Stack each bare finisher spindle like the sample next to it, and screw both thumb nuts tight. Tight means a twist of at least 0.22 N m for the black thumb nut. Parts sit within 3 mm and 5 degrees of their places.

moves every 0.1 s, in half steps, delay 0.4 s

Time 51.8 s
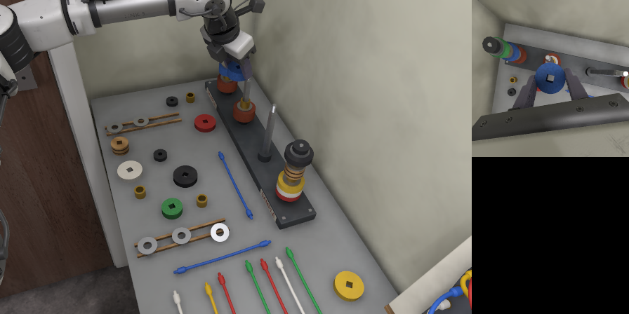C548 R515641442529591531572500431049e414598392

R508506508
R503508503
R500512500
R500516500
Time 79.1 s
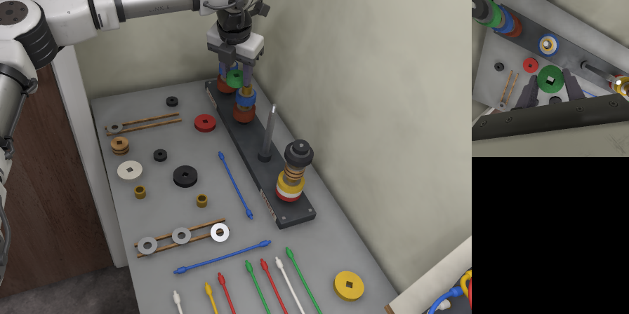C548 R514644438510598517587500451043e425595392

R500500500500500500500
hold
hold
R506500511
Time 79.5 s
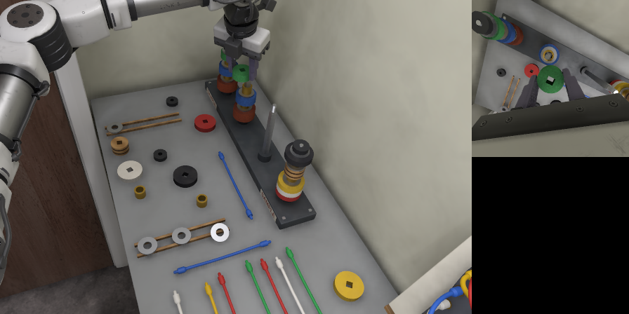C548 R516644441511598518586500450043e429595392

R514500523
R518504530
R519504528e534498497
R514502523e528496497
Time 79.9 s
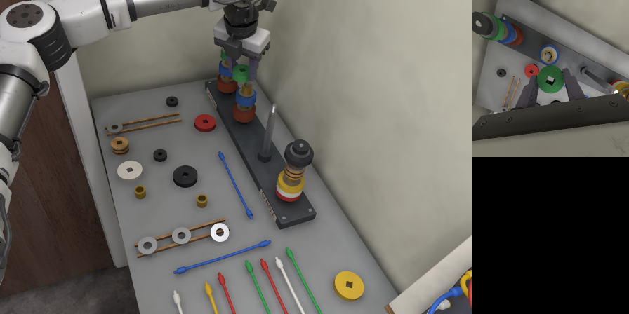C548 R516644441511598518586500450043e429596392

R510502517e520500498
R505506509e508508501
R503508503e502506501
R500512500
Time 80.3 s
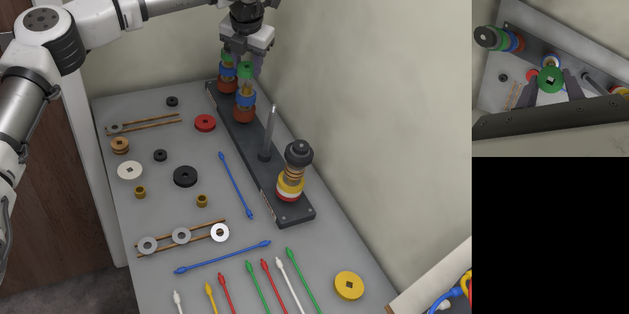C548 R520644447510598517586500450043e435596392

R500518500
R500522500
R500522500
R498520499
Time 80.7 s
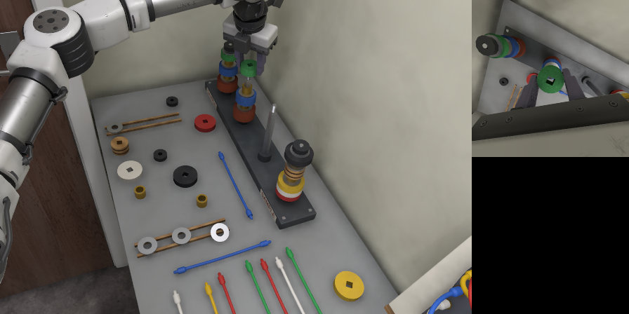C548 R521645449511598518586500450043e438597392

R498518499
R500518500
R502520501
R500518500
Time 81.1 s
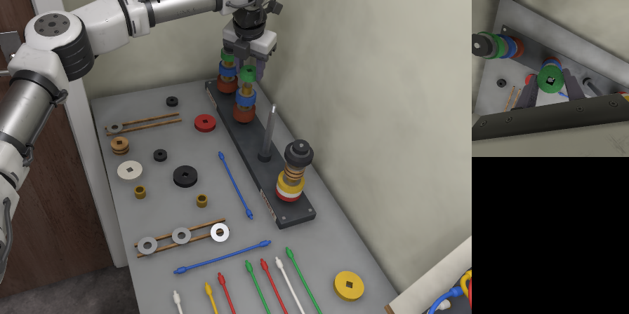C548 R521650449511598518586500450043e438599392

R500512500
R500508500
R500506500500500500517
R500504500
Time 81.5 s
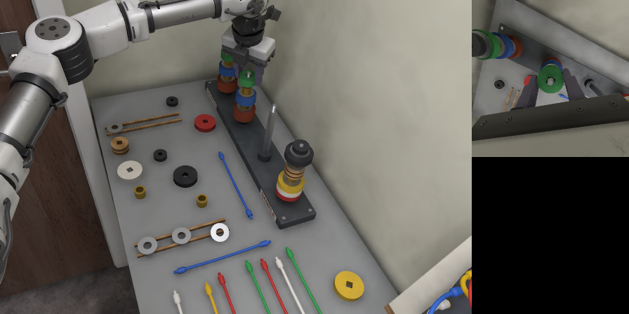C548 R521654449511598518586500450043e437601393

R500502500
hold
hold
hold
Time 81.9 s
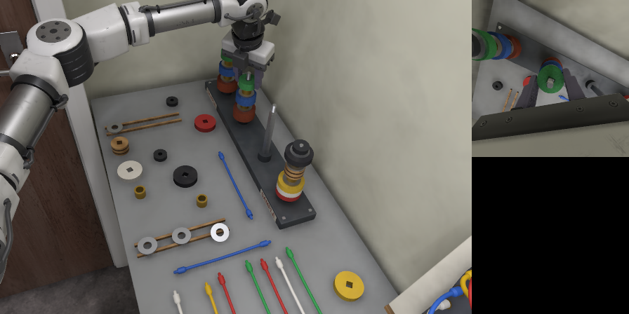C548 R521656449511598518586500450043e437603393

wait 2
R485494478
R467490460500500500497e441484500
R440492452500494500500e418478499
R421500457500486500500e408480495
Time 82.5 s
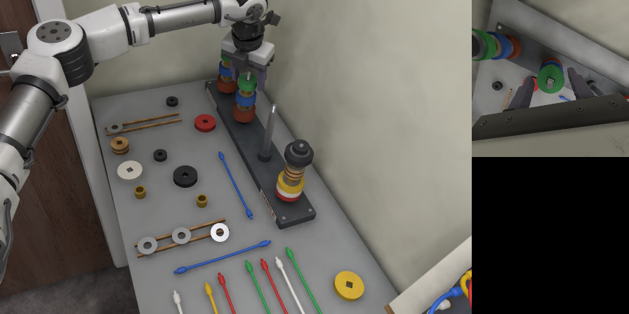C548 R521656449511598518586500450060e437603393

R405512472500482500500
R399522487500480500500
R397526497500480500500
R397528501500480500500e414504478
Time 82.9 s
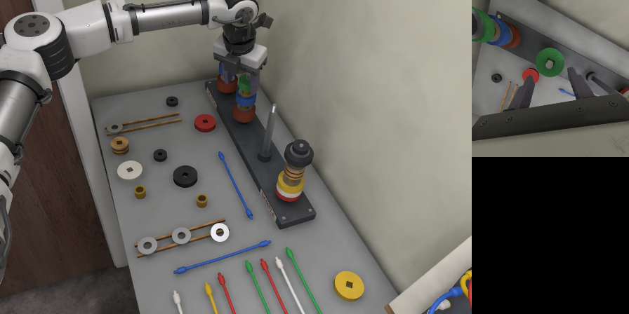C548 R514654442510598518587500451060e426600393

R397530501500480500500
R397530501502480501500
R397528501502480501500
R397528501502480501500e426508465
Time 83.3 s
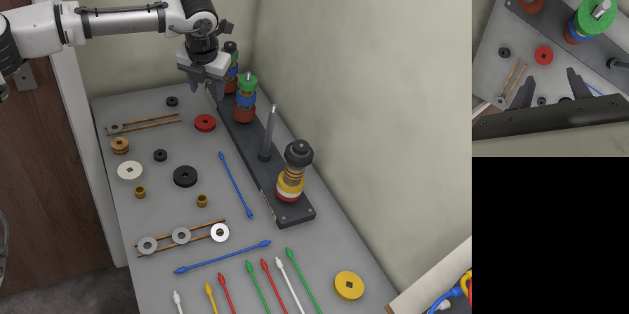C548 R494658439508597521593500464057e406600390

R397530501502480501500e428502460
R400530500501480498500e436506461
R408526501500482500500e441510461
R417524501502484501500e452510466
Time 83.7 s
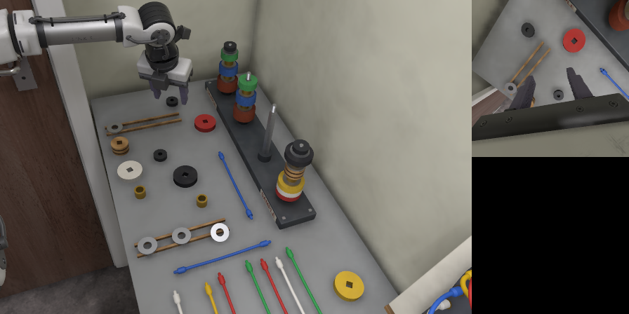C548 R472664439505597523598500478057e388602385

R430524500502486501500e461508470
R443522501502488501500
R462524501500490500500
R478522499500494500500
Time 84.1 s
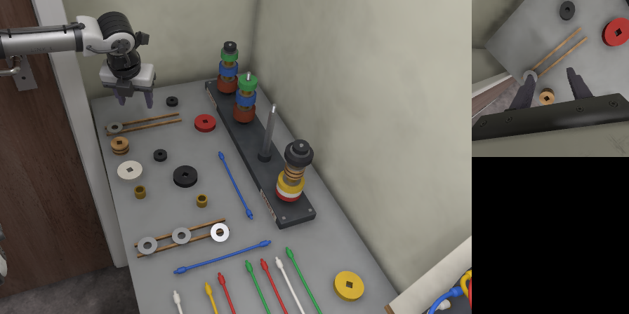C548 R451670439502597524600500492057e374603376

R489514500
hold
hold
hold
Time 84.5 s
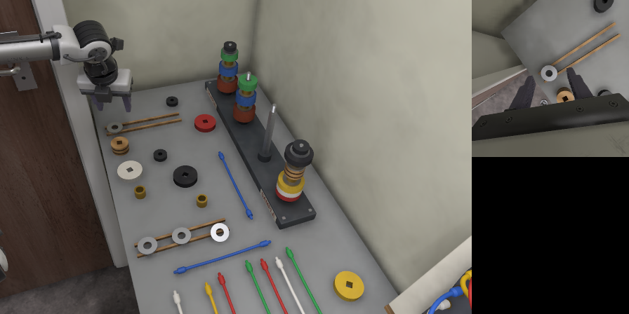C548 R439675440500597526600500501057e367606371

R500522500
R500544500
R500552500500498500500
R500544500e503516503
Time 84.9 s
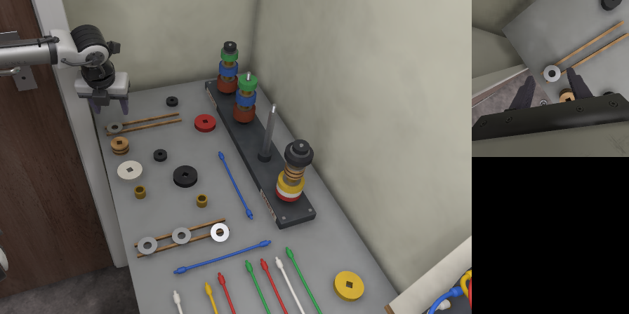C548 R437677440500597526600500502057e366607370

R500532500
R497518501
R499512502
R500508500
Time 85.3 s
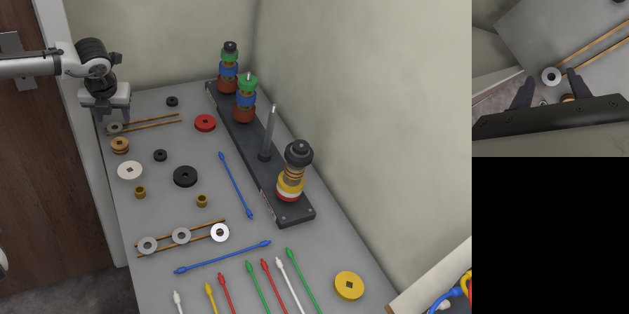C548 R437685440499597526600500503057e367611371

hold
hold
R500500500500500500471
hold
